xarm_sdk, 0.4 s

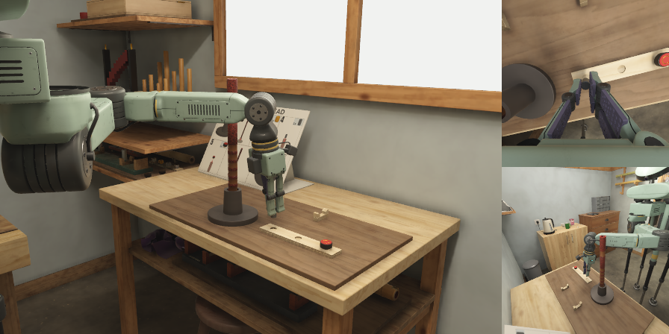R 726 129 824, 16 0 -99, 1 -100 0, 13. Base. Camera 165 -726 1190, 49 84 -25, 87 -50 0
arm.set_servo_cartesian([726.0, 128.7, 823.8, -180.0, -9.0, 0.3])
arm.set_gripper_position(91)
base.move(0.0, 0.0, 0.0)

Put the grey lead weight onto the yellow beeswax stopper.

arm.set_servo_cartesian([723.1, 140.0, 927.9, -180.0, -8.9, 0.3])
arm.set_gripper_position(52)
